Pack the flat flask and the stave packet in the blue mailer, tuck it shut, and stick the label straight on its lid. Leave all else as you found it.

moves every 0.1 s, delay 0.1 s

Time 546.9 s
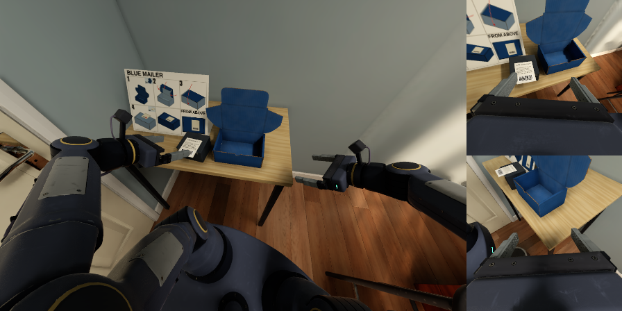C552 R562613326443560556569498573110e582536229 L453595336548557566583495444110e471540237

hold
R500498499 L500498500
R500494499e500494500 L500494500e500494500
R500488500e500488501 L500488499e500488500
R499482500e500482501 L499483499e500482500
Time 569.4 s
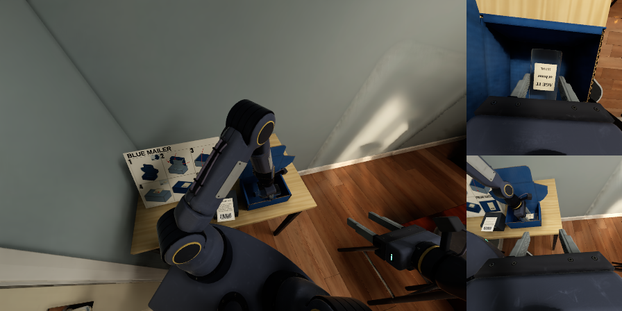C552 R589615285482564574597500524060e571556172 L547692341525597506523500403057e510562322

L499501499500500500500
hold
hold
hold
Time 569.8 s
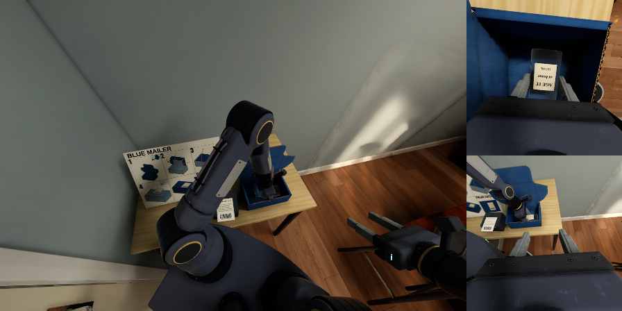C552 R589615285482564574597500524060e571556172 L547694341525597506523500403057e510564324

hold
hold
hold
hold
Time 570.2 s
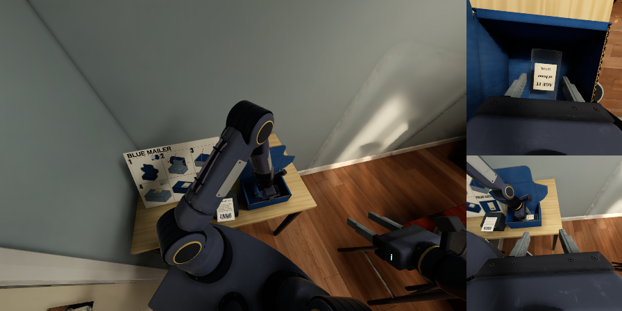C552 R589615285482564574597500524060e571556172 L547694341525597506523500403072e510563324

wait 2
L499491500
L499482500
L499470500
L498461500
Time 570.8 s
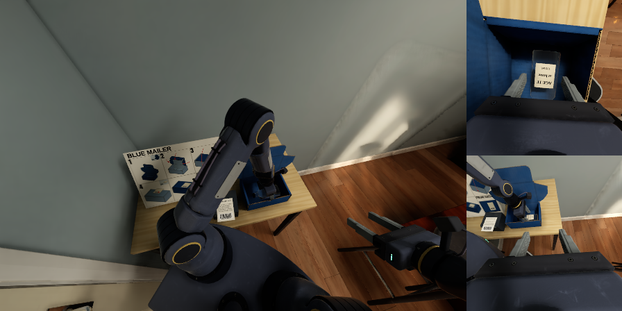C552 R589615285482564574597500524060e571556172 L547691341525597506523500403072e509561321

L499453499501499501500e488469464
L499448499501498501497e487469458
L497446499503496502500e489471450
L496443499504494503500e490474445
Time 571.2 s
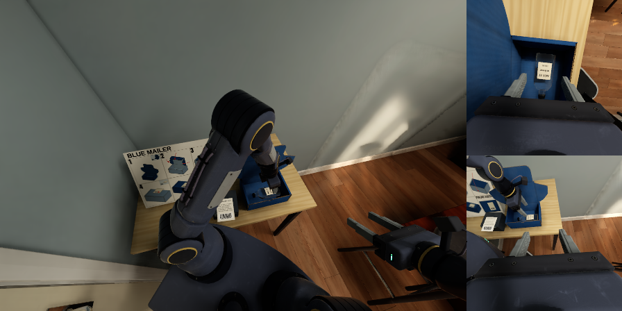C552 R589615285482564574597501524060e571556172 L546669341525597508525501403072e504548307

L495443498505492504500e488479445
L494444499505491504500
L491443500505490503500
L490442502505490502500
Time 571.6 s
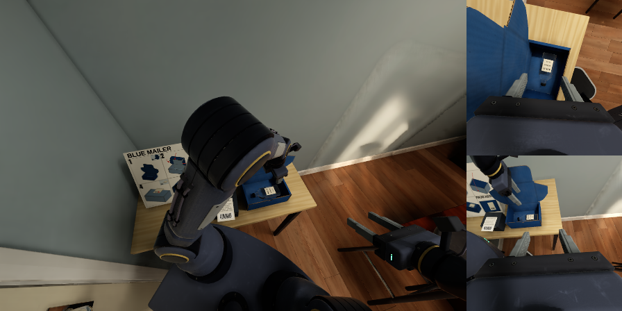C552 R589615285482564574597501524060e571556172 L544645340519597517536509407069e498539285

L487444505505490501500
L484446510505489501500
L479452519504488501500e490498480
L474458529504488500500e496500489
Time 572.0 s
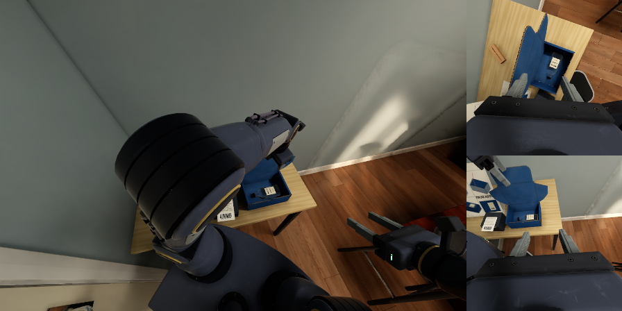C552 R589615285482564574597500524060e571556172 L540624342515596525548515413069e488534272

L471474540504488500500e502500504
L470491547504488499500e507501517
L472508550504488498500e513503525
L475519549503488498500
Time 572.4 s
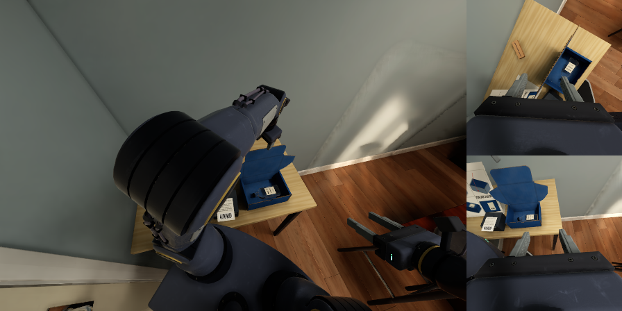C552 R589615285482564574597500524060e571556172 L527613360511594533564519425069e488534272

L479526547503489497500
L481531546503489497500
L483535543502489496500
L485537541501490496500
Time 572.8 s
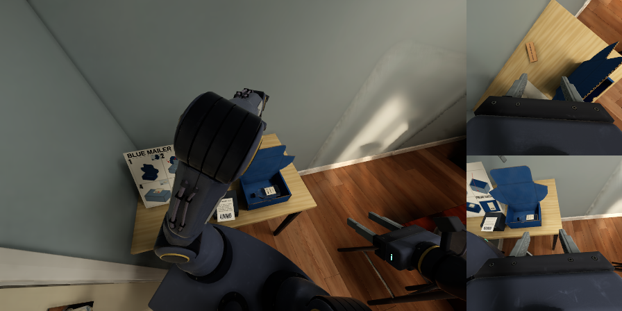C552 R589615285482564574597500524060e571556172 L519625380508592537576518438069e496538287

L486539539501490496500
L488541538501491496500
L490543535500492495500
L491545534500492494500
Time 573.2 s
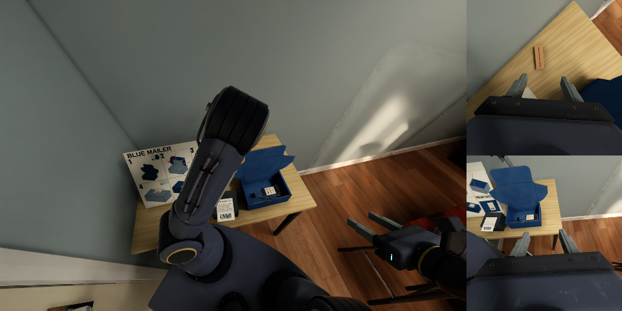C552 R589615285482564574597500524060e571556172 L513642396508592539585514449069e501545305

L493546531499493494500
L495548528498493495500
L497549524498494495500
L499547520498496495500
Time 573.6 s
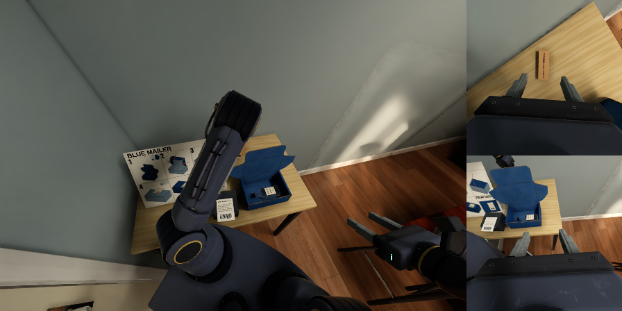C552 R589615285482564574597500524060e571556172 L511662409510592537591506459069e502558324

L500535513498497495500
L501523507
L501511502
L501504500500500499500
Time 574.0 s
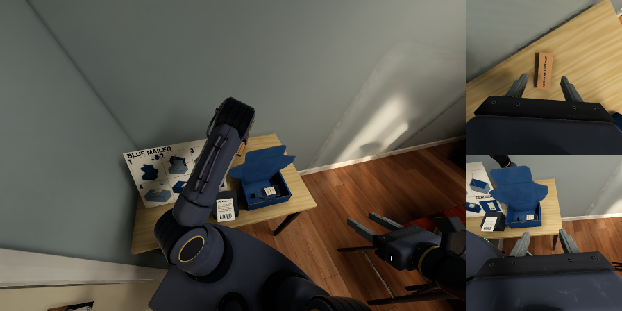C552 R589615285482564574597500524060e571556171 L511675414514593535593501462069e501568335

L499500499
hold
L500500499
L501506501
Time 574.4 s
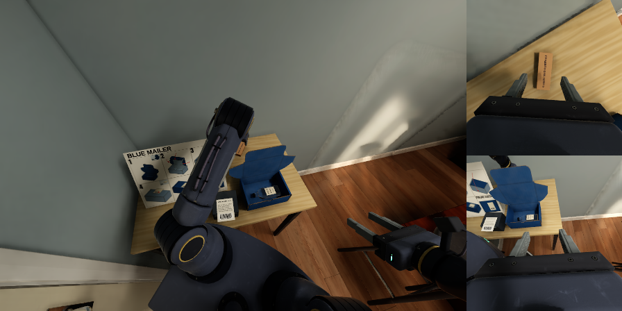C552 R589615285482564574597500524060e571556171 L511676414514593535593500462069e501569336

L501513502
L501520503
L502522504
L502522504
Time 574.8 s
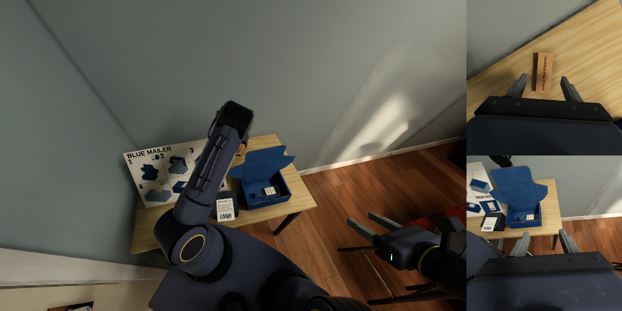C552 R589615285482564574597500524060e571556171 L512682416514593535593500462069e501573338

L501519503
L501517503500500500500
L501517503
L501515502
